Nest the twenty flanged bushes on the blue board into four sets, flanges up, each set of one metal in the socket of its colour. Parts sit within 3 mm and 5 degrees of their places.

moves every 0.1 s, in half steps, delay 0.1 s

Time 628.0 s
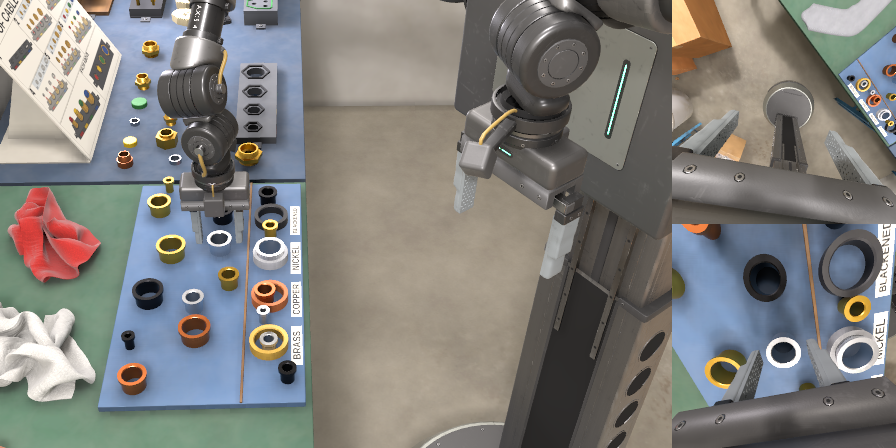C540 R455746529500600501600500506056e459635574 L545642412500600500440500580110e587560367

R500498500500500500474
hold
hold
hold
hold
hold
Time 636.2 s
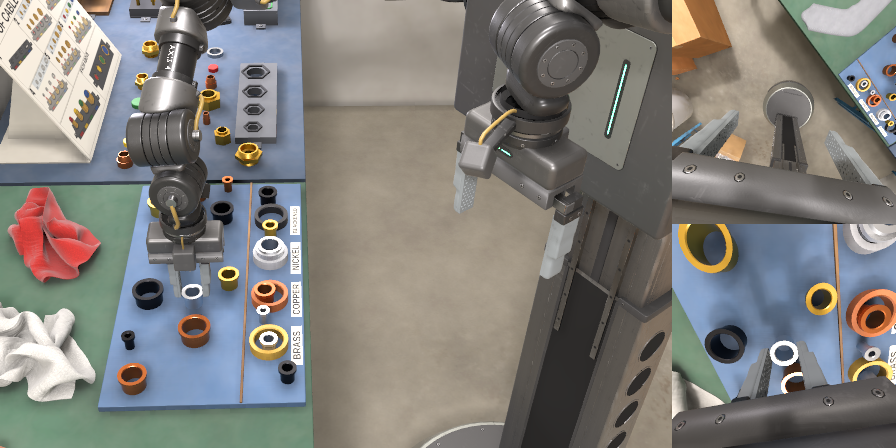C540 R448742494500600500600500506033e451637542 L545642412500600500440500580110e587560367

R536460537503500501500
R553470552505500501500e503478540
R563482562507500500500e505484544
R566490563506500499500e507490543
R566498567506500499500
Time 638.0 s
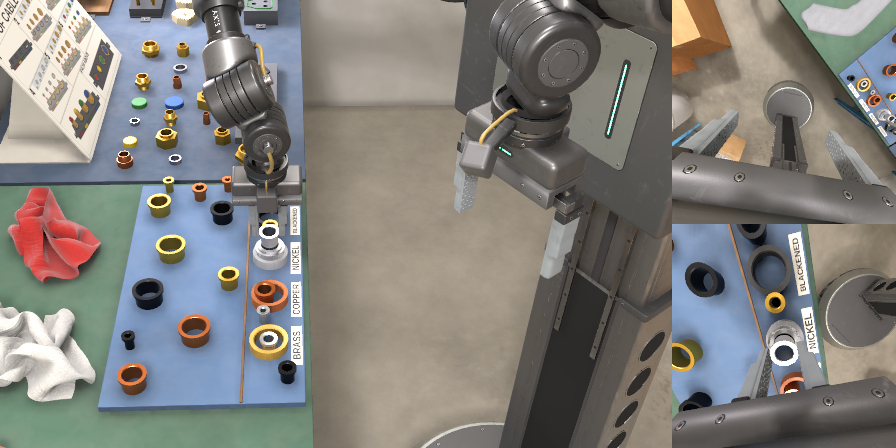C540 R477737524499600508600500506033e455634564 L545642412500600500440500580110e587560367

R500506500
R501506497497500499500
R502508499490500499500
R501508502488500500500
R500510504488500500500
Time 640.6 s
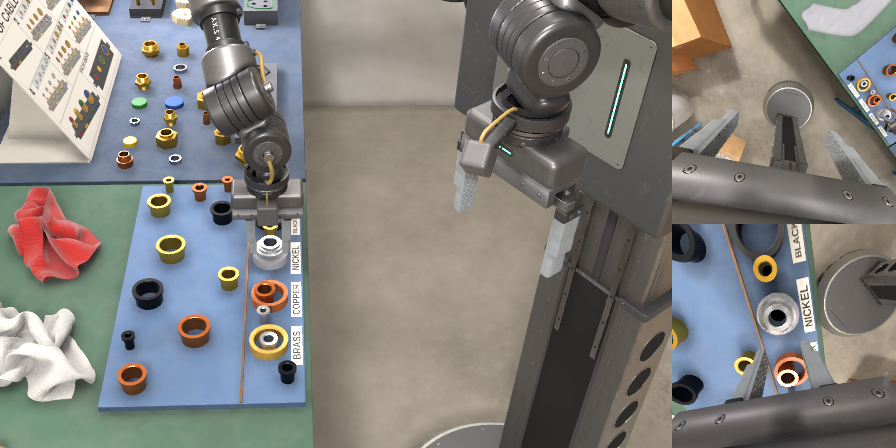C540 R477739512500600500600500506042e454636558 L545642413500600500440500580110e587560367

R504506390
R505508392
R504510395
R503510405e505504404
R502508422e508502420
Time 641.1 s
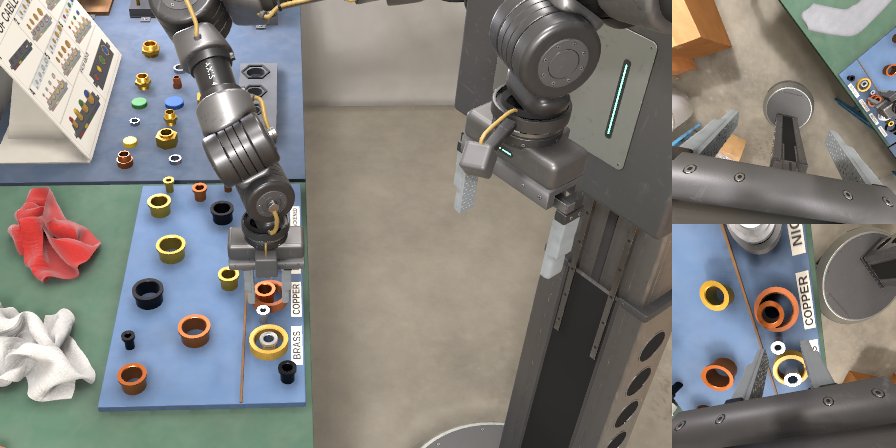C540 R479740487500600500600500506042e452640530 L545642412500600500440500580110e587560367

R501506443
R502506464
R500504484
hold
hold
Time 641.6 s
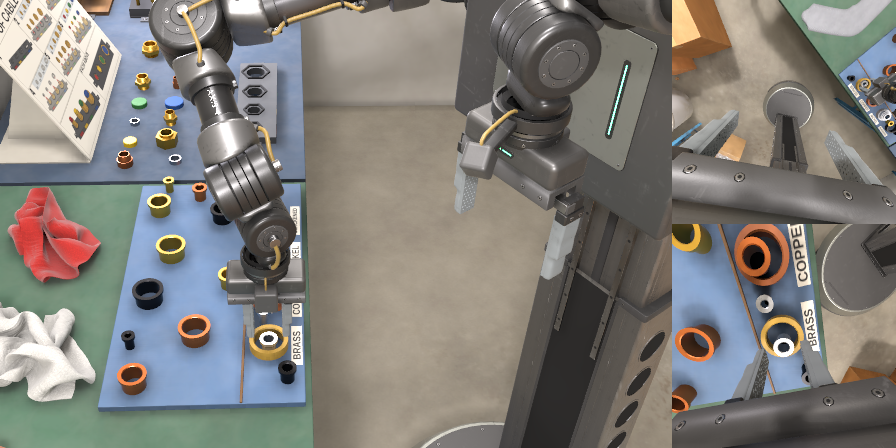C540 R479742472500600500600500506042e454641517 L545642412500600500440500580110e587560367

hold
hold
R503510501
R503518501
R501522502
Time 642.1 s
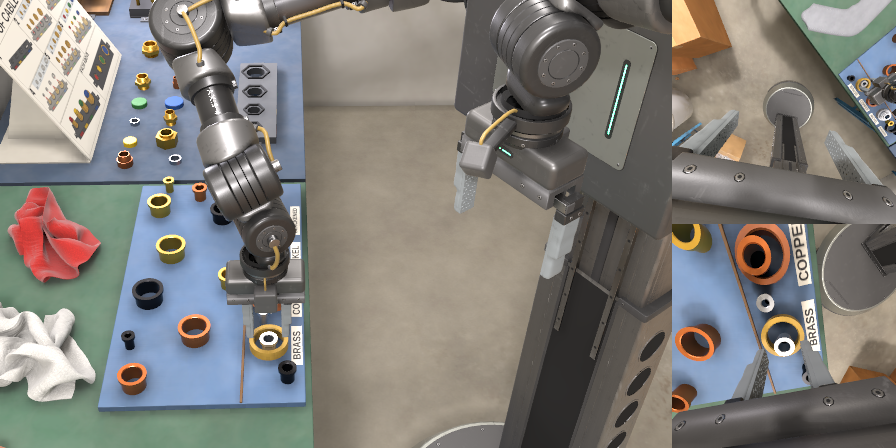C540 R479743472500600500600500506042e454641517 L545642412500600500440500580110e587560367

R498516501
R500510500
hold
hold
R500498500500500500474
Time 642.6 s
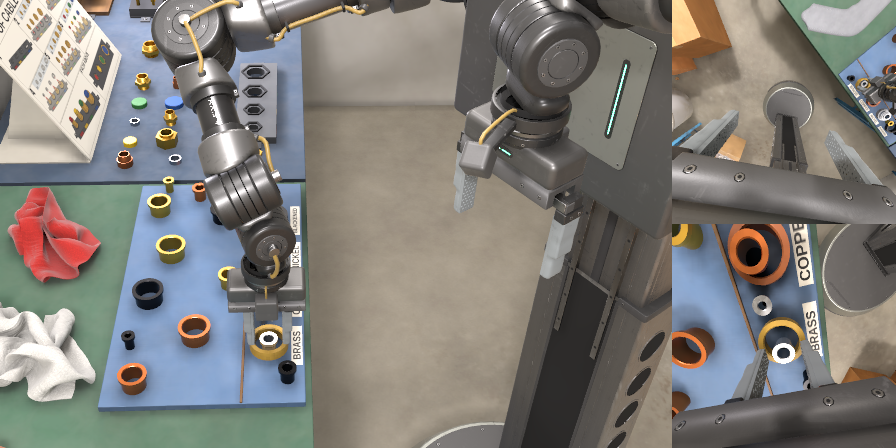C540 R479746472500600500600500506042e455644517 L545642412500600500440500580110e587560367

hold
hold
hold
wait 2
R500496500
R500476500
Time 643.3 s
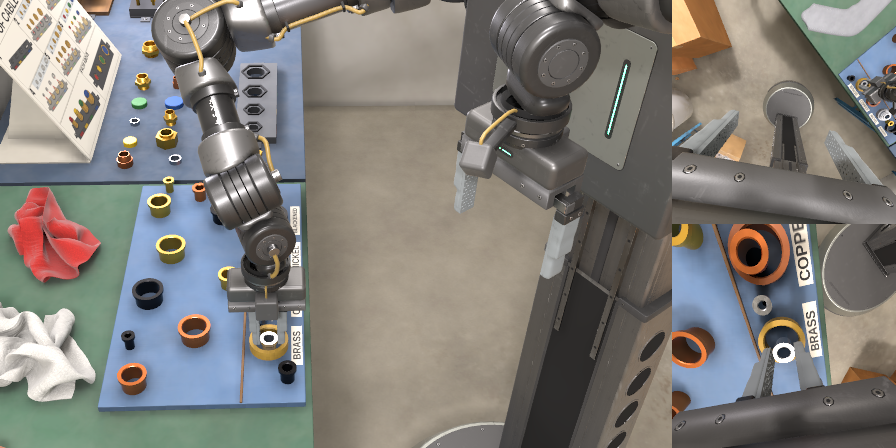C540 R479746472500600500600500506026e455644517 L545642412500600500440500580110e587560367

R499454503
R492446510
R485454521
R472466543
R463476562
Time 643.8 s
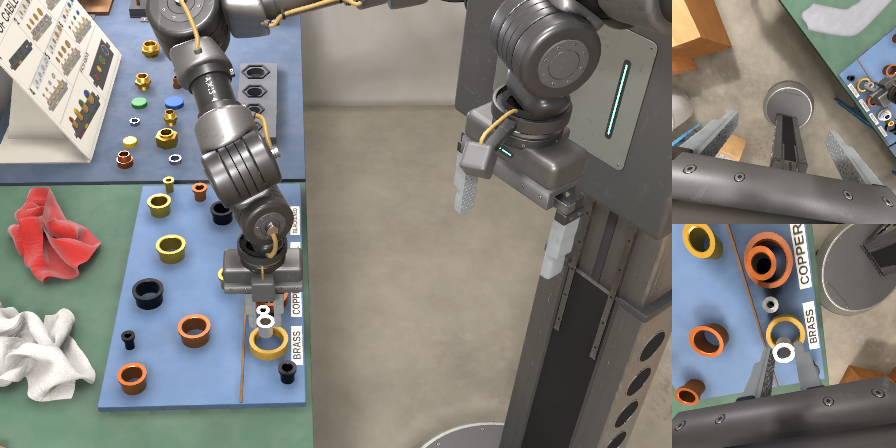C540 R478738473500600500600500506026e453637520 L545642412500600500440500580110e587560367

R459484588
R463490602
R476494608
R491498608e510486610
R509502609e517490606
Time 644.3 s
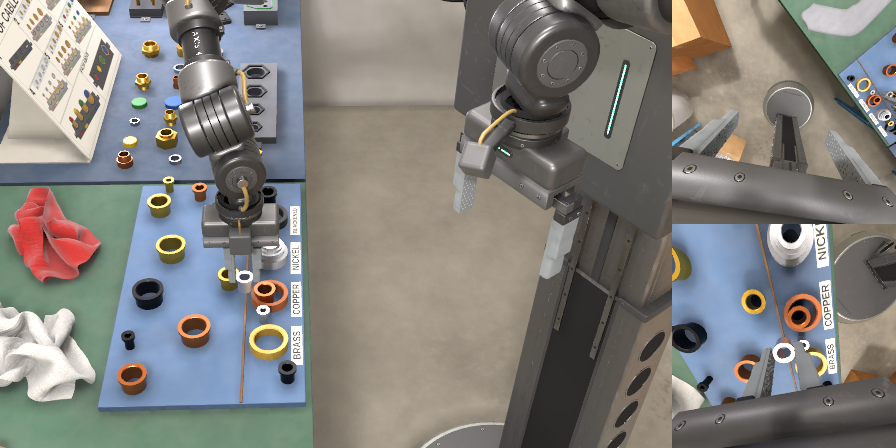C540 R469733494500600500600500506026e451633544 L545642412500600500440500580110e587560367

R526504608e525496607
R537506597e527502596
R540510581e526504578
R531512556
R522512536
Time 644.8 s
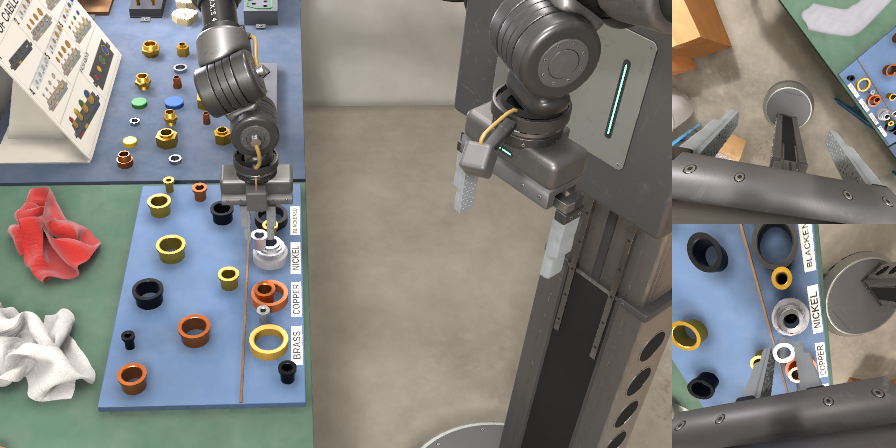C540 R473734517500600500600500506026e456632568 L545642412500600500440500580110e587560367

R512506516
hold
hold
hold
hold
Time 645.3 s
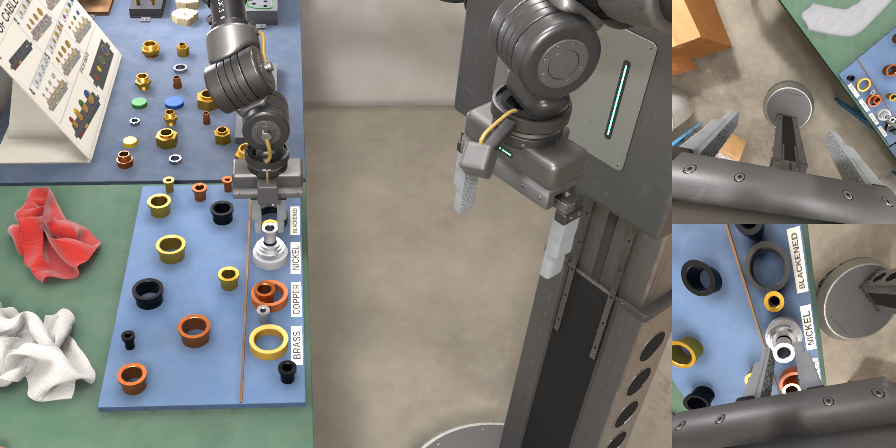C540 R477736524500600500600500506026e458633572 L545642412500600500440500580110e587560367

R500502500
R502504499
R502506499
R502506499
R500508500
R500510500
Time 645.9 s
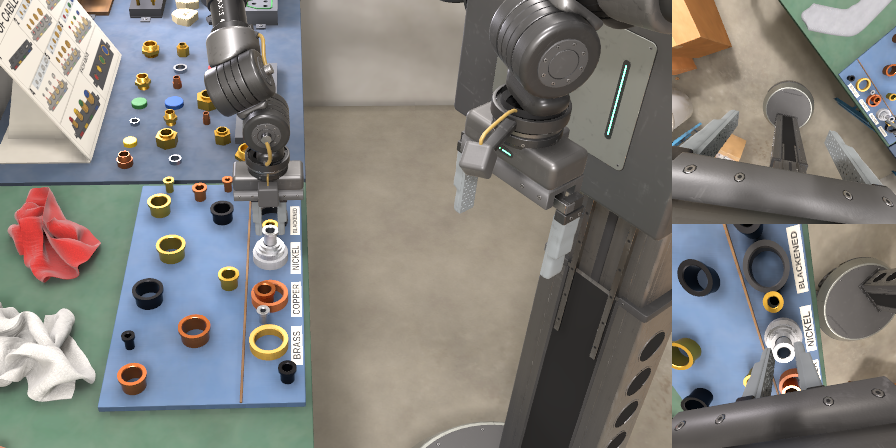C540 R477737524500600500600500506026e458634572 L545642412500600500440500580110e587560367

R500510500
R500510500
R500510500
R500510500
R500510500
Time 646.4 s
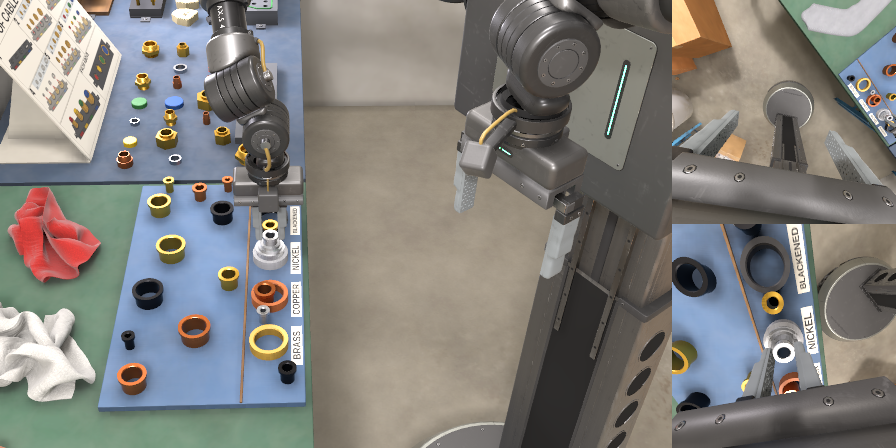C540 R477740524500600500600500506026e458635571 L545642412500600500440500580110e587560367

R500510500
R500510500
R500506500
R500504500499500498510
R500502500499500498508
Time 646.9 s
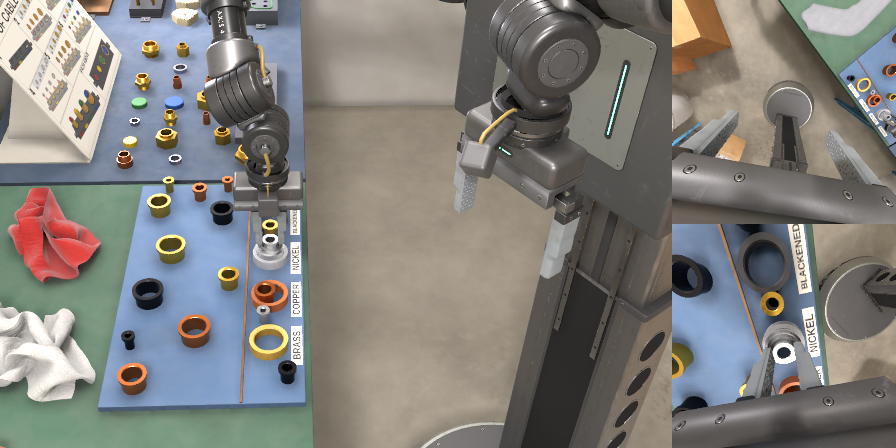C540 R477742524500600500600500506026e458637571 L545642412500600500440500580110e587560367

R500500500
hold
hold
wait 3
R500488500
R501476497
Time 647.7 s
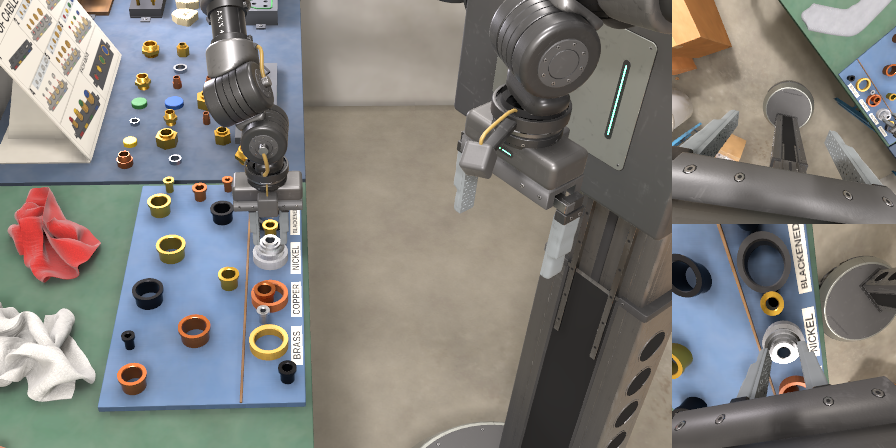C540 R477742524501600500600499506034e458637571 L545642412500600500440500580110e587560367

R501474490
R500482477
R498492454
R497498434
R496504420
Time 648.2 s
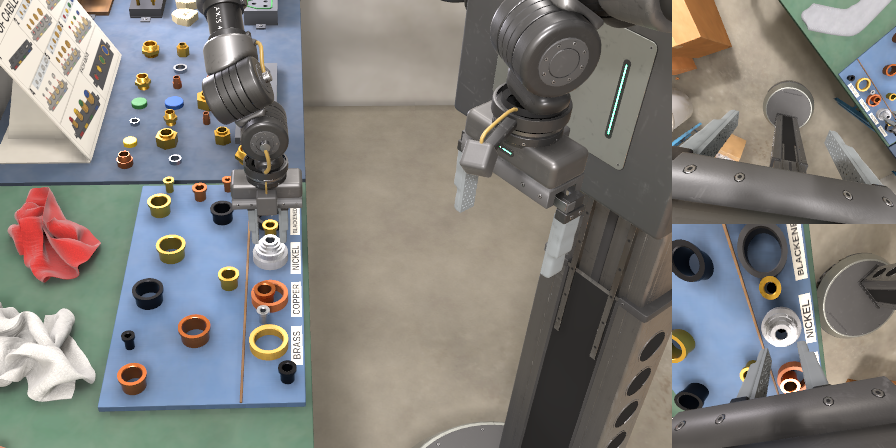C540 R477738518501600499600499506034e457635568 L545642413500600500440500580110e587560367

R496508416e477508404
R496510416
R496510416
R499512421
R498512427
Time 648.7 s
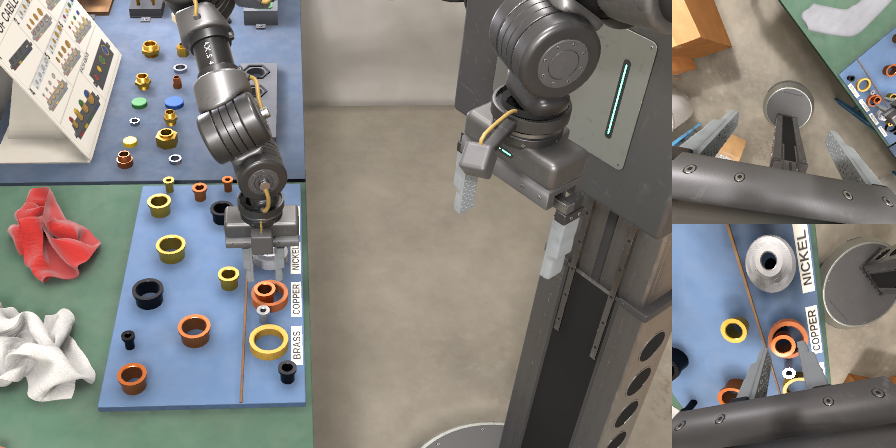C540 R476740499501600500600499506034e452638545 L545642412500600500440500580110e587560367

R498510443
R498508462
R499504482
hold
R501500502
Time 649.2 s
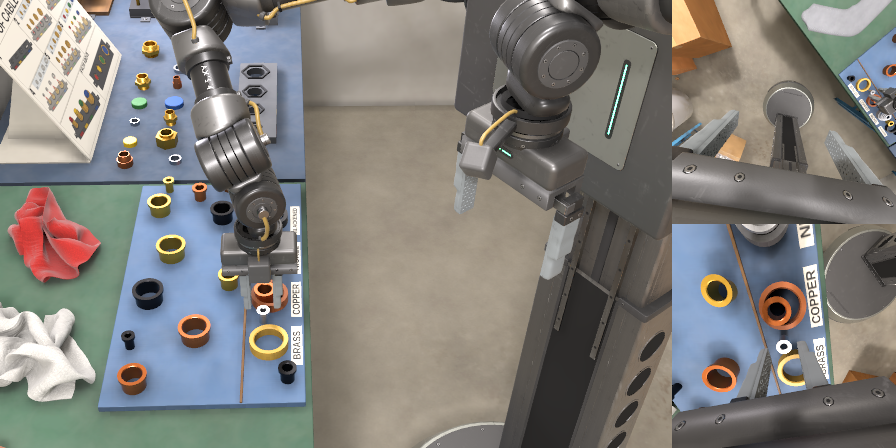C540 R476742486501600500600499506034e452640533 L545642412500600500440500580110e587560367

hold
hold
R500510500501500502500
R501518502
R501520502
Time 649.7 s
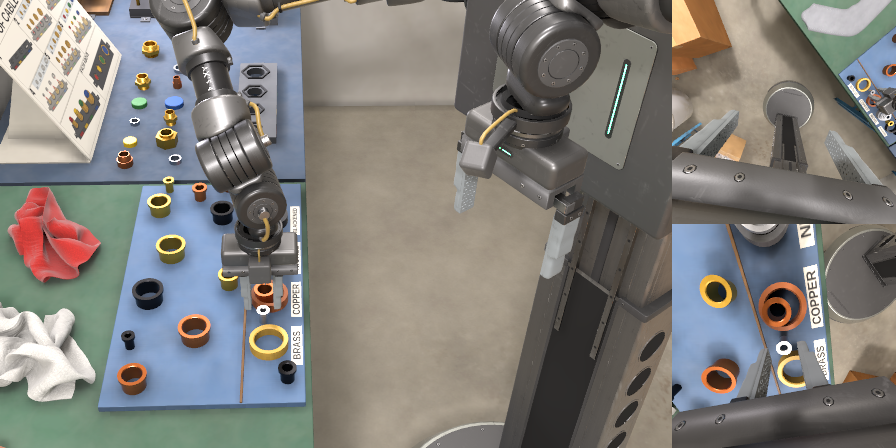C540 R476743487500600500600500506034e452641533 L545642412500600500440500580110e587560367

R500516500
hold
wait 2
R500500500500500500475
hold
hold
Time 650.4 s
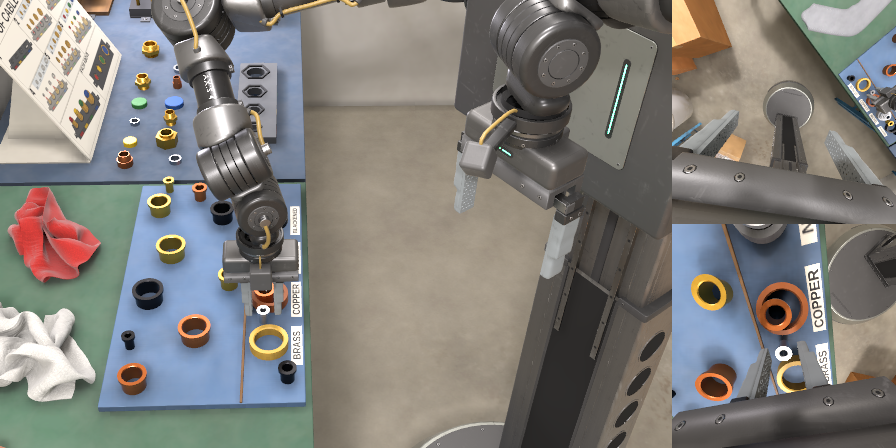C540 R476746487500600500600500506034e453643532 L545642412500600500440500580110e587560367

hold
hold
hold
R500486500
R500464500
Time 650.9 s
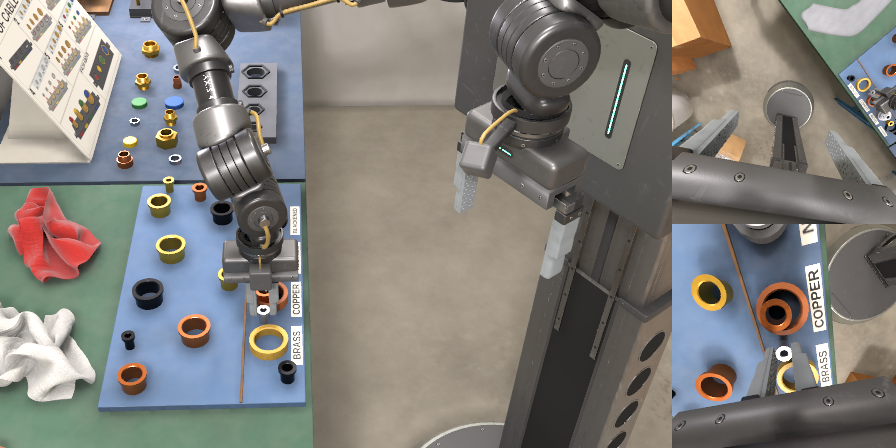C540 R476746487500600500600500506019e453643532 L545642412500600500440500580110e587560367

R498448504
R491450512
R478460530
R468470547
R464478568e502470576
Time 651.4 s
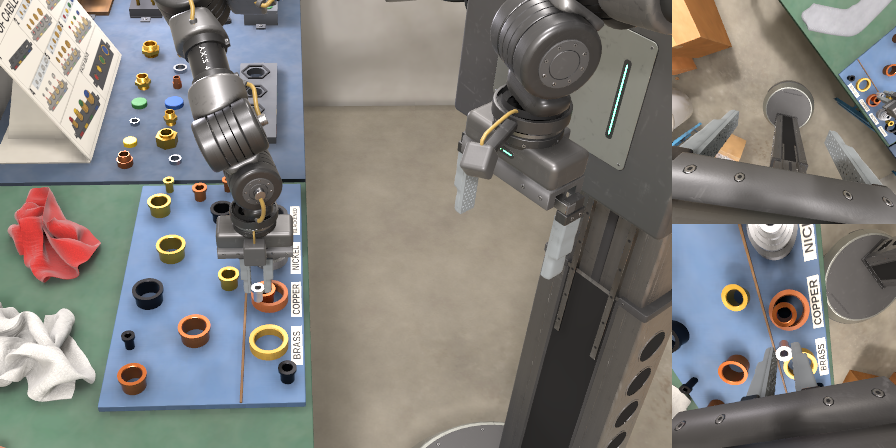C540 R474735490500600500600500506020e451636536 L545642412500600500440500580110e587560367

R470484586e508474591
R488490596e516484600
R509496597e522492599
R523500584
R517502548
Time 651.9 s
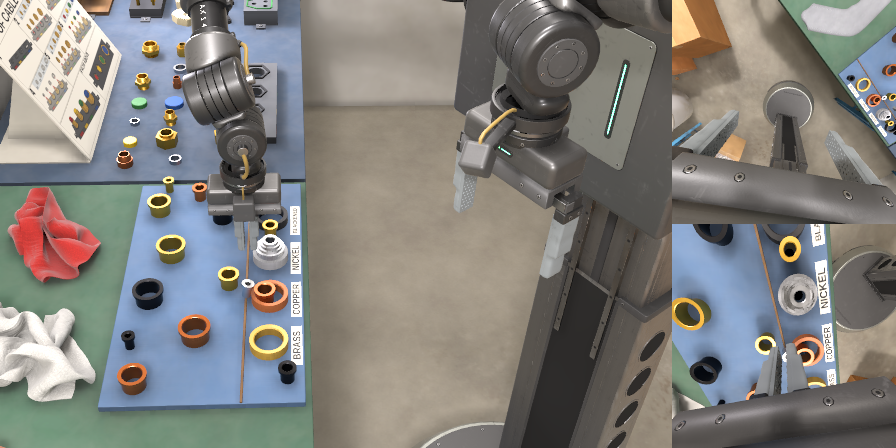C540 R470733512500600500600500506008e453631559 L545642413500600500440500580110e587560367

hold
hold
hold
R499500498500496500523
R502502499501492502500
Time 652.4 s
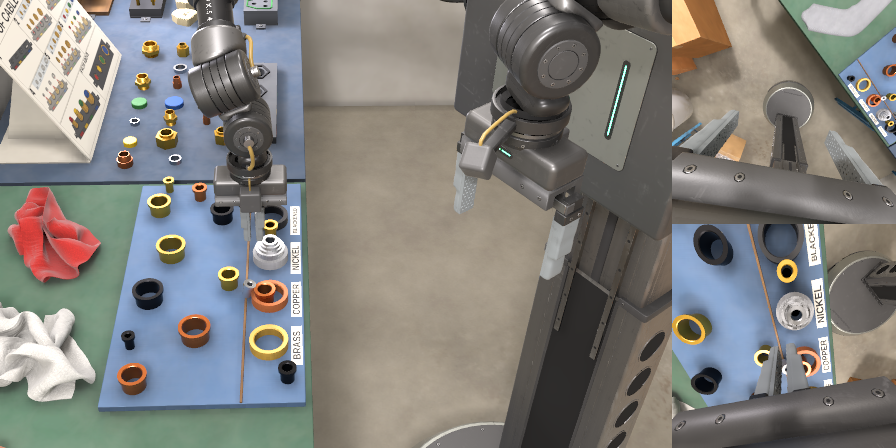C540 R471733515500600500600500506008e455631565 L545642412500600500440500580110e587560367

R501504495502484503500
R501506490503476505500
R498508485504468507500
R500508484504464507500
R500508484505460509500
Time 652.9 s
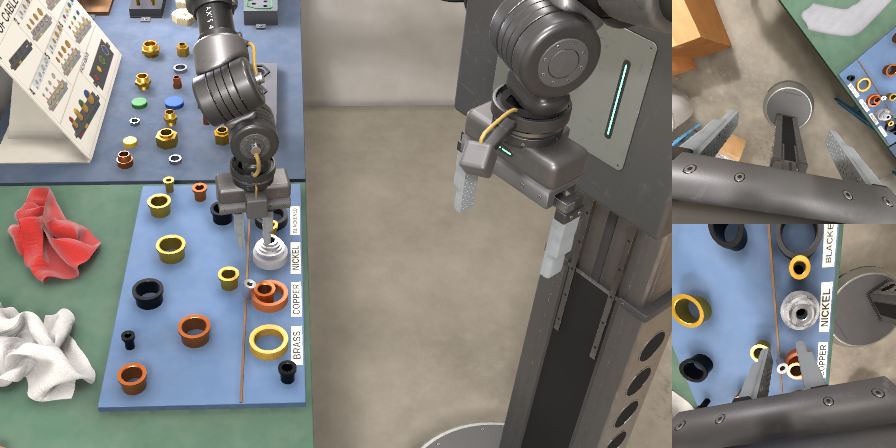C540 R471734514497600502598503522031e454632561 L545642413500600500440500580110e587560367

R500508484505460509500
R499510482505460509500
R499510482505460509500
R500510481505460509500
R500510481504460507500e495506465
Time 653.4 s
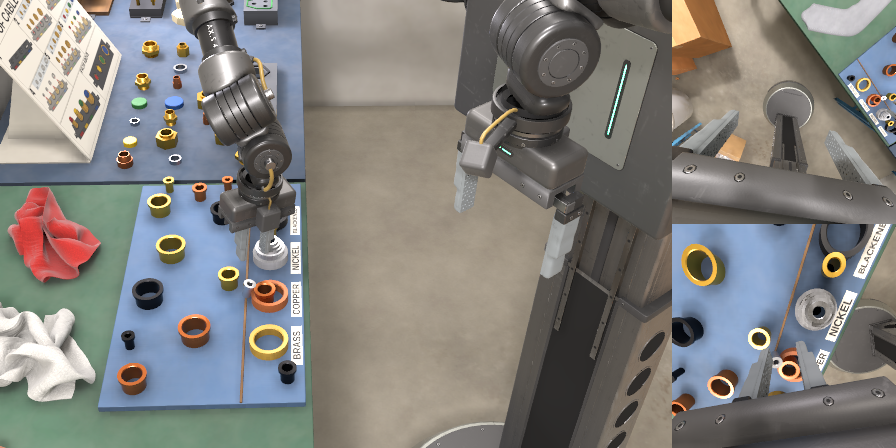C540 R471737509488599503582508557031e452635552 L545642412500600500440500580110e587560367

R499510482504460507500
R499508482505460509500
R500508484505460509500
R500510481505460509500
R500510481505460509500
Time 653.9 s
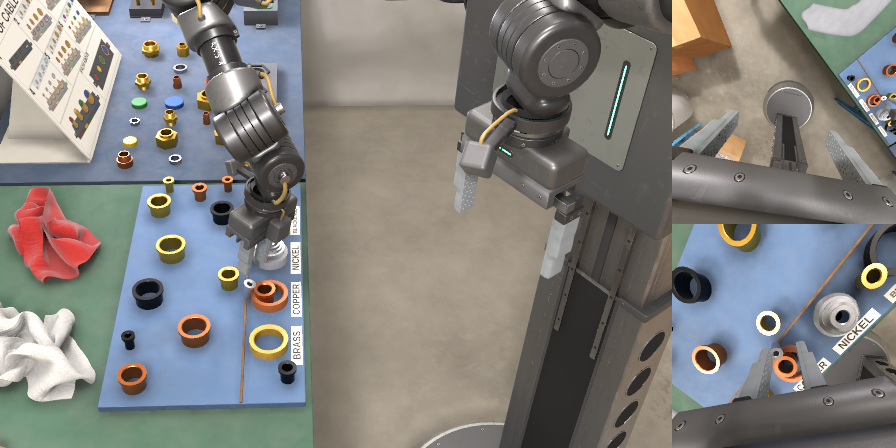C540 R471739505480598502557510581031e451637544 L545642412500600500440500580110e587560367

R500508481504462507500
R500506484504466507500
R499506487503472505500
R499506491503478505500
R500504496502486503500
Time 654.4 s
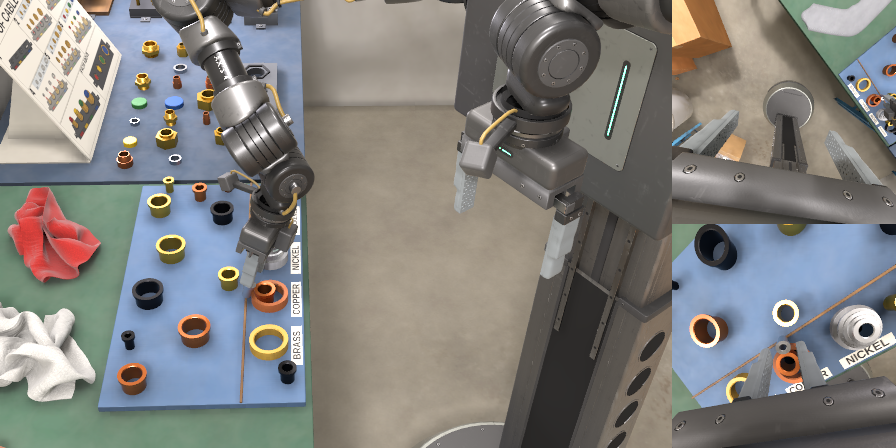C540 R471741501474597498530510595031e452640539 L545642412500600500440500580110e587560367

R501502497
hold
hold
hold
R498508501503500501500
R494518501507502503500
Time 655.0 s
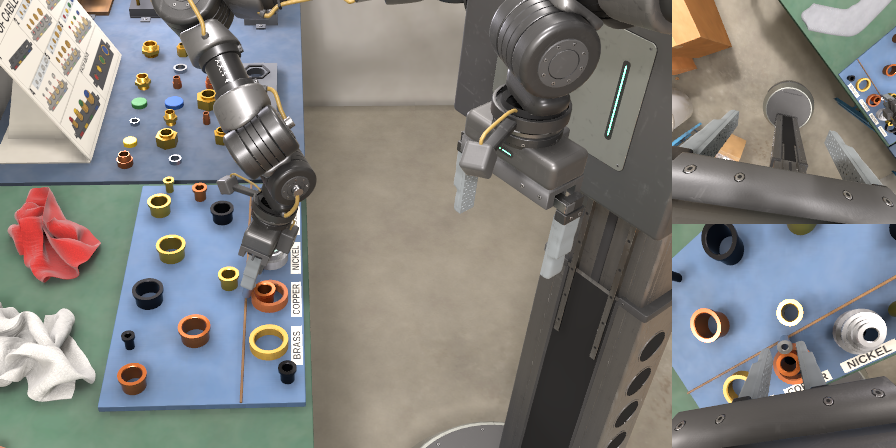C540 R471741500473596498526509596031e452640538 L545642412500600500440500580110e587560367

R494520501
R496516500
hold
hold
hold
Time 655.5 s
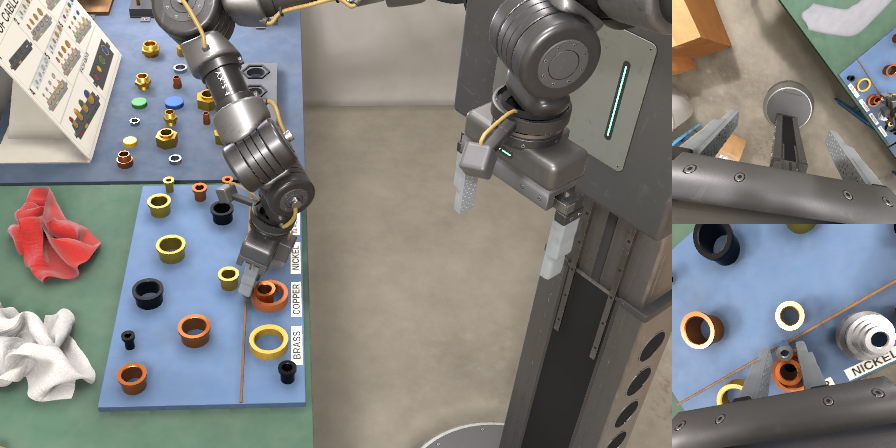C540 R470745500472596501527507596031e452643536 L545642412500600500440500580110e587560367

R500500500500500500478
hold
hold
hold
hold
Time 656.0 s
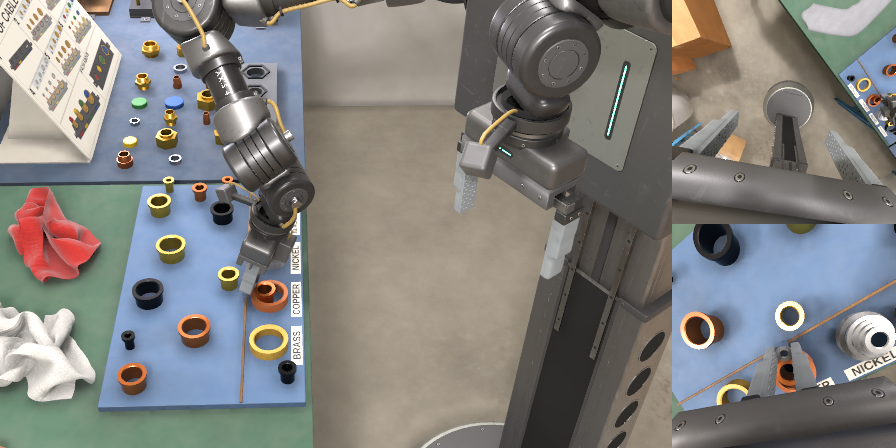C540 R470745500472596501527507596019e452643536 L545642412500600500440500580110e587560367

hold
R501494502
R503486501
R502470499
R502454499e491460489
R501448502e492456491
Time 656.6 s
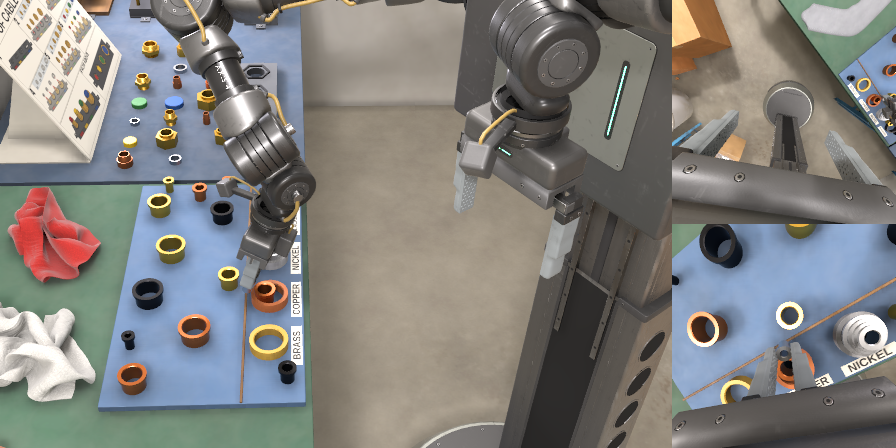C540 R470742500472596501527507596018e452641535 L545642412500600500440500580110e587560367

R502452503500504500500
R502462508499512498500
R503470512498520497500
R505478520496528493500
R506482525494536494500
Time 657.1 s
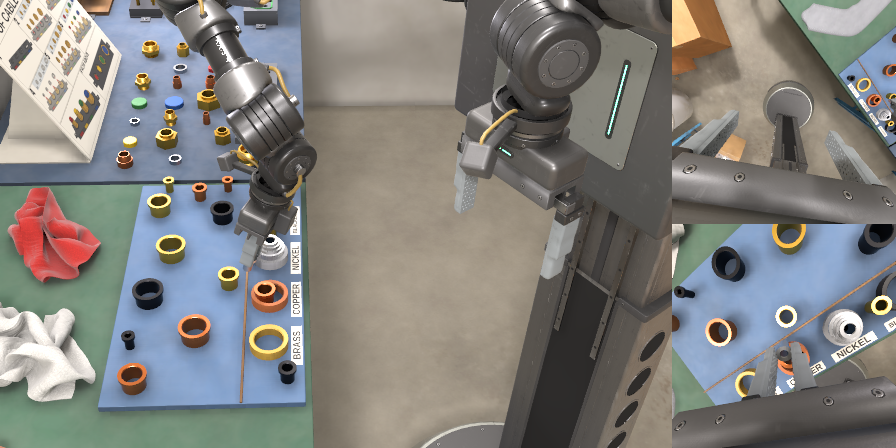C540 R471731502474596502536508593018e450632535 L545642412500600500440500580110e587560367

R509486527493540492500
R509490527495540491500
R509496527495540491500
R509498527495540491500
R509500527493540492500
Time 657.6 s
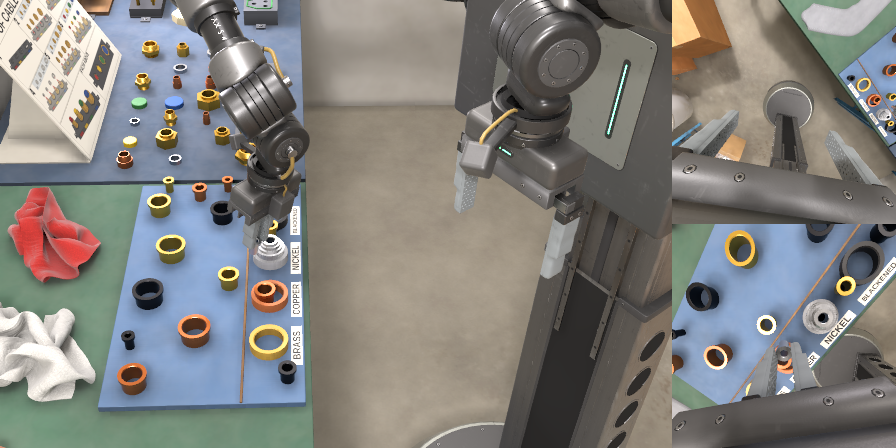C540 R472729509482598505565509575018e450629544 L545642412500600500440500580110e587560367

R509502527493540492500
R509506527493540492500
R509508527495538491500e510500543
R508508525495538491500e510498543
R508508525493540492500e513498546
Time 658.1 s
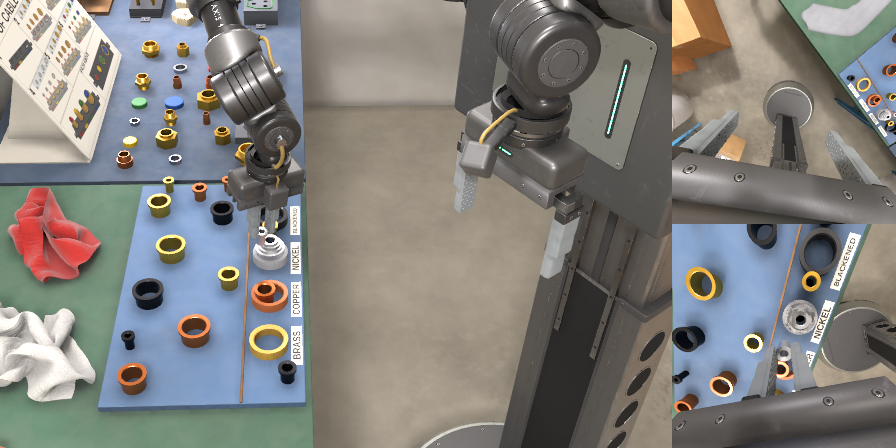C540 R474730516490599505587506548018e452630555 L545642413500600500440500580110e587560367

R508510525493542492500
R509510527493540492500
R508512525495536491500
R508510521496532493500
R505512516497524495500
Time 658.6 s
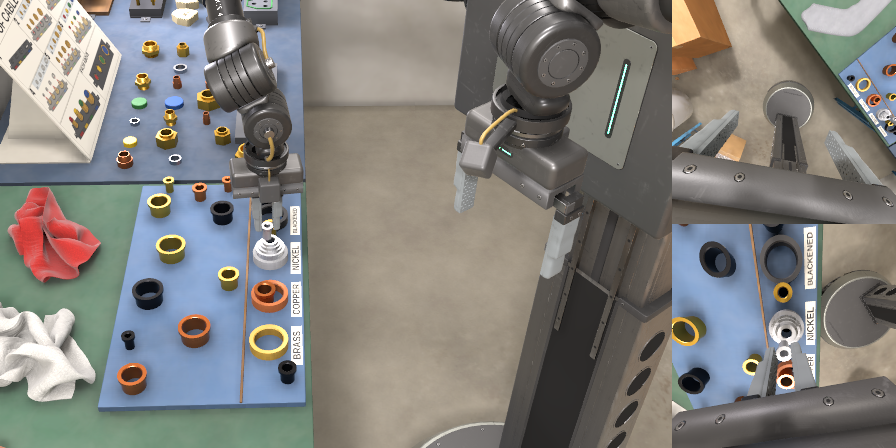C540 R476732522498600502599501516018e456630567 L545642413500600500440500580110e587560367

R503512510496516498500
R501510506499510498500
R501504502
hold
hold
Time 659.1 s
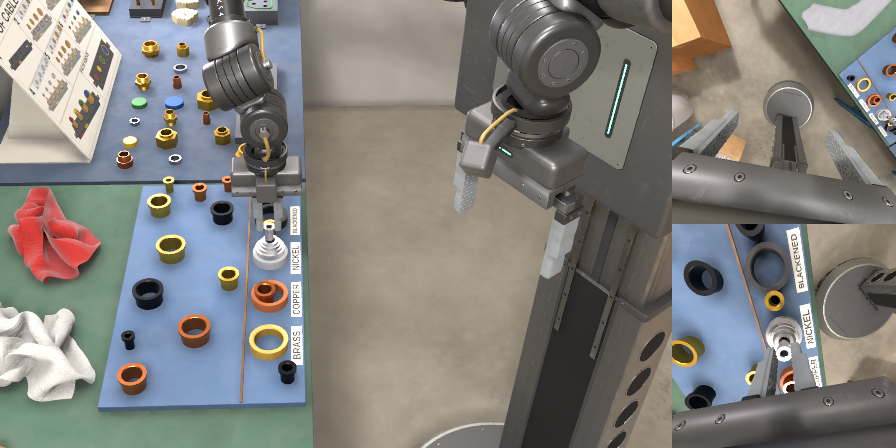C540 R477735524501600500600499505018e458631572 L545642412500600500440500580110e587560367

hold
R502500503
R502504503
R502506503
R500506500
R500506500
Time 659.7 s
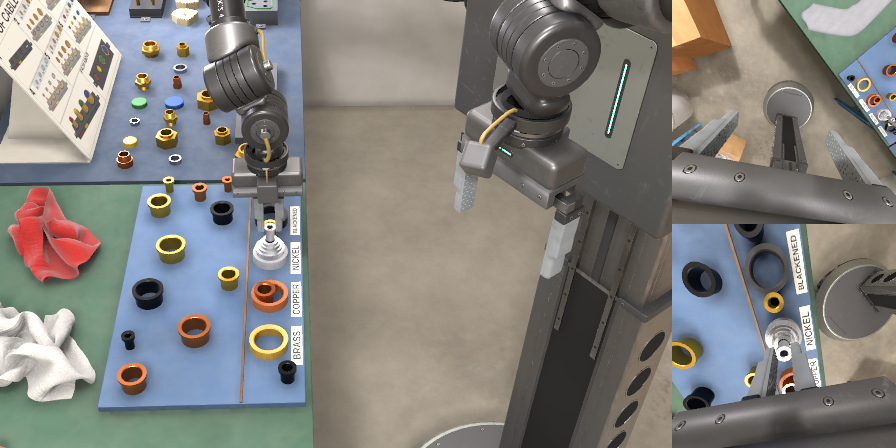C540 R477735524501600500600499506018e458632572 L545642412500600500440500580110e587560367

R500508500
R500510500501500497500
R499510498500500496500
R499510498
R500510500
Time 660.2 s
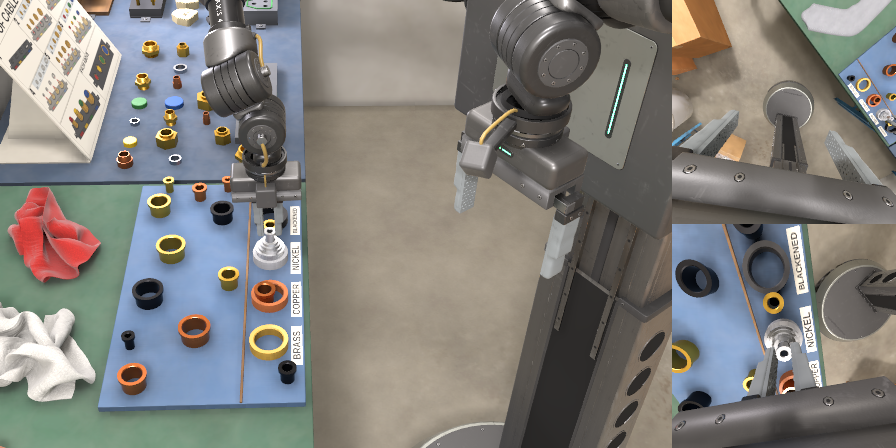C540 R477738524502600501600498506018e458633571 L545642412500600500440500580110e587560367

R500510500
R500510500
R500510500
R502510499
R502508499
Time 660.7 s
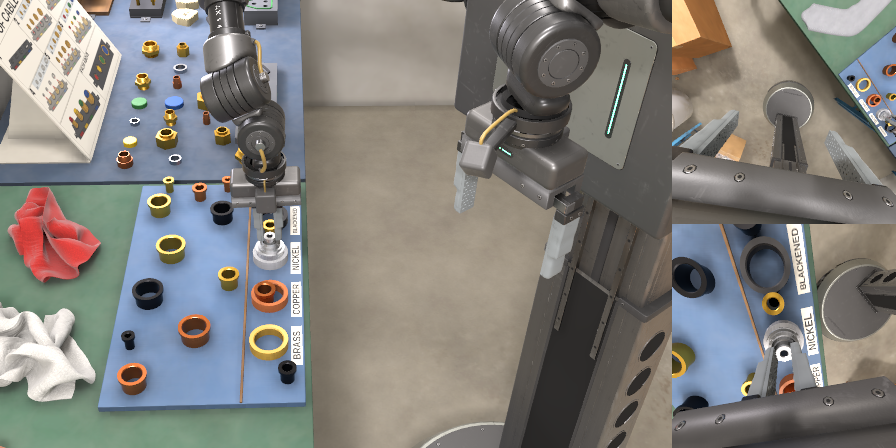C540 R477740524502600500600497506018e458634571 L545642412500600500440500580110e587560367

R500504500502500499510
R500500500502500499509
hold
hold
hold
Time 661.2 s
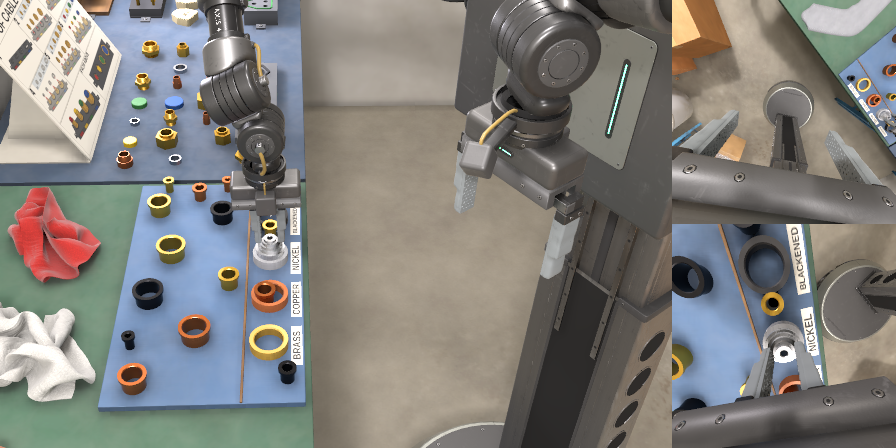C540 R477741524503600501600497505027e457635570 L545642412500600500440500580110e587560367

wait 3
R500488500500500500536
R498476501
R488474500
R475482501
R449492500499500503500
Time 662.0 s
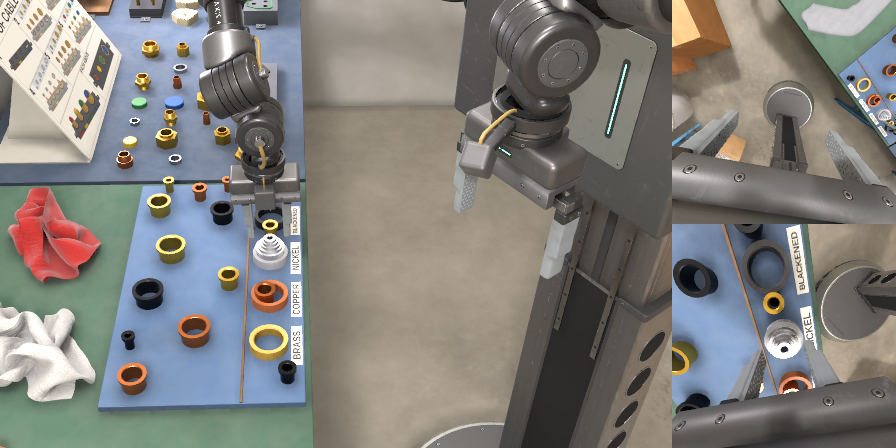C540 R476738524503600501600497506056e458633571 L545642412500600500440500580110e587560367

R426498500
R410504503
R403508502498500501500e496490493
R406512503e493490488
R405514501499500503500
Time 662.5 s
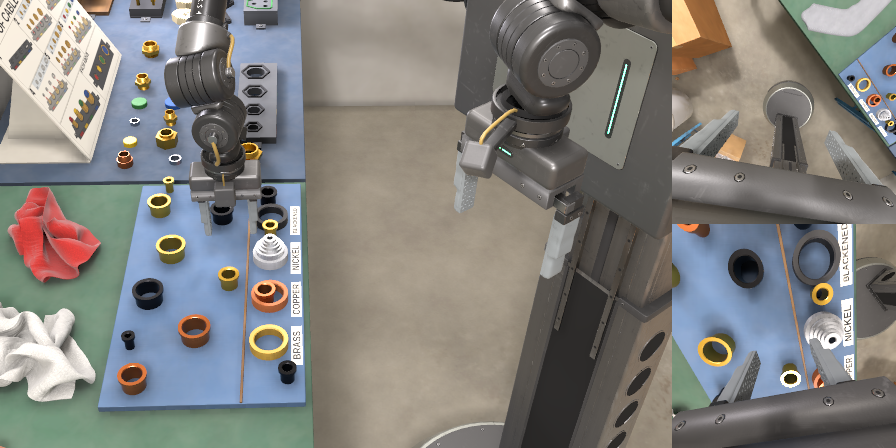C540 R458738524502600500600498506063e458630572 L545642412500600500440500580110e587560367

R409514501
R412514502499500503500
R434514503499500503500
R457512502
R482506501
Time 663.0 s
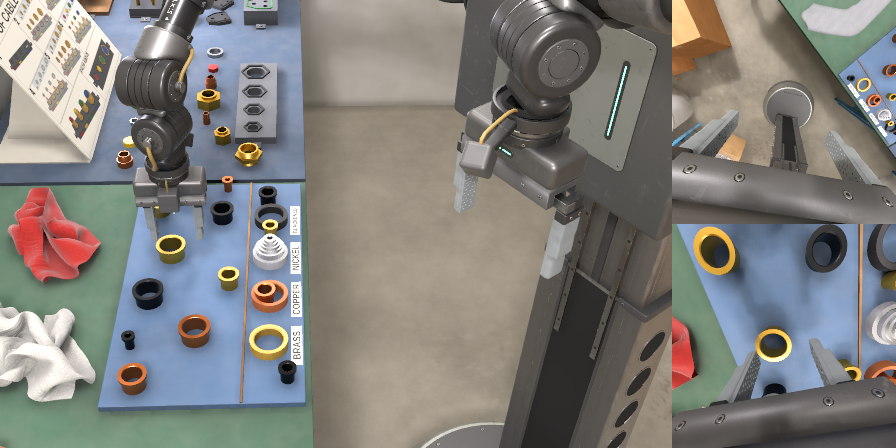C540 R438741524501600500600499506063e456631567 L545642412500600500440500580110e587560367

hold
hold
hold
R500500500
R500506500
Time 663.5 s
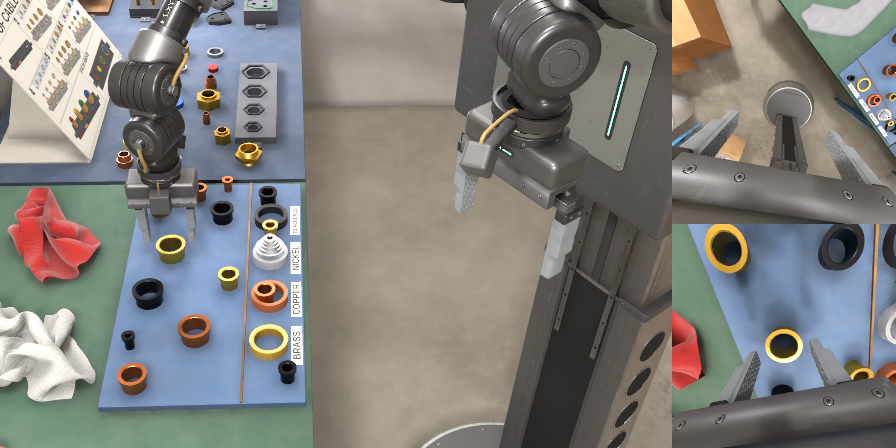C540 R434742524500600500600500506063e455632566 L545642412500600500440500580110e587560367

R500516500
R502520499
R502518499
R503512501
R500506500
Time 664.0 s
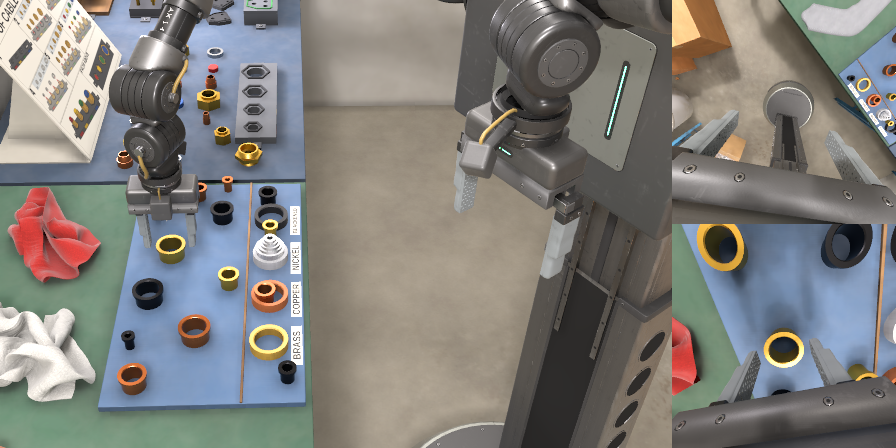C540 R434745524500600500600500506063e455634564 L545642412500600500440500580110e587560367

hold
hold
R500500500500500500475
hold
hold
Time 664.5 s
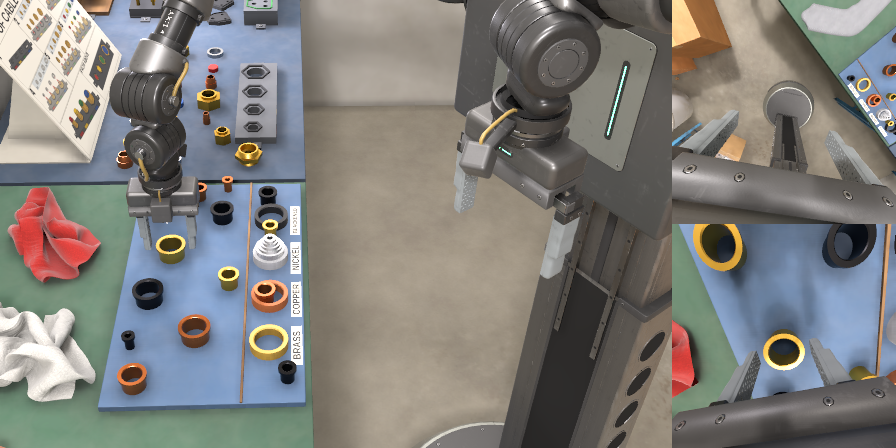C540 R434746524500600500600500506056e455634564 L545642412500600500440500580110e587560367

hold
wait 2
R502492499
R502476499
R504464495
R510458489
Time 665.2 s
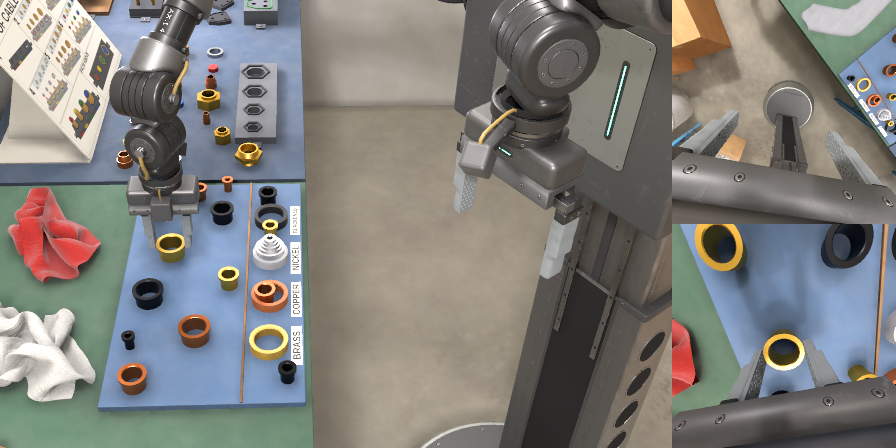C540 R435745524500600500600500506048e455633565 L545642412500600500440500580110e587560367

R522460475501500502500
R537464457503500501500
R552474436
R565482421504500500500
R574488413504500500500e480500424
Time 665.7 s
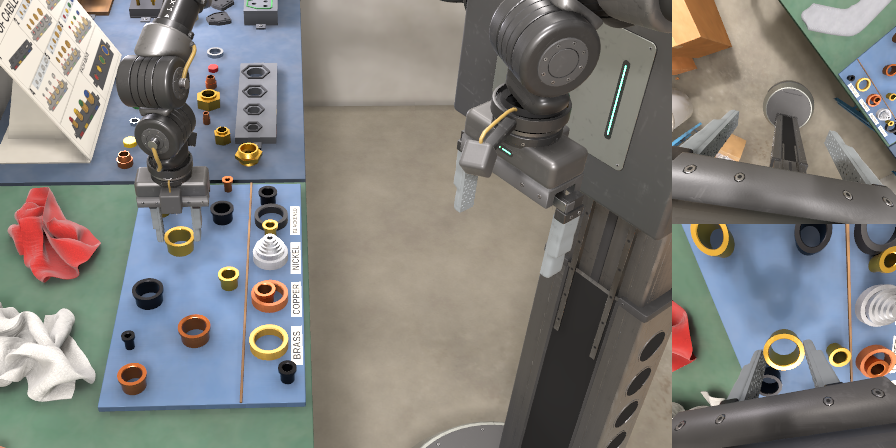C540 R441736516500600501600500506048e454629563 L545642413500600500440500580110e587560367

R576492410504500500500e480502409
R576496410504500500500
R576502412
R577506411504500500500
R576510412
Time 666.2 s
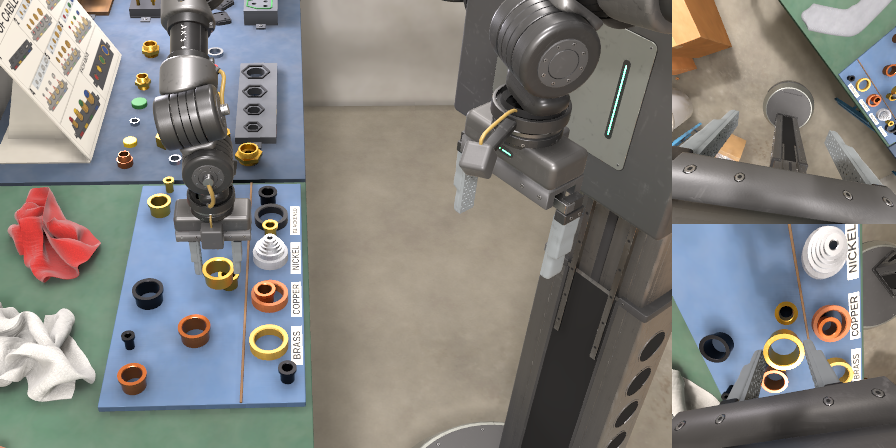C540 R460734495499600504600500505048e450631541 L545642412500600500440500580110e587560367

R571514415503498501500
R562518428503498501500
R548522443502500499500e515520421
R532526464
R516522481500500500500
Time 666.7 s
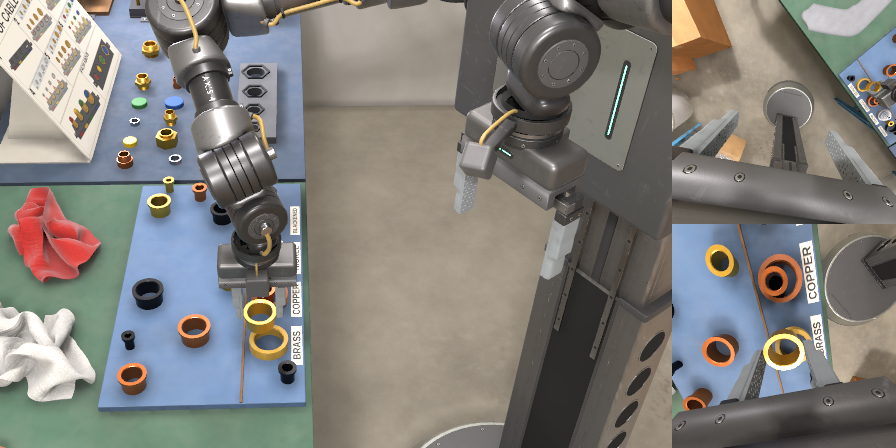C540 R477738476499600507600500506048e453637517 L545642412500600500440500580110e587560367

hold
R501502497500500500500
hold
hold
hold
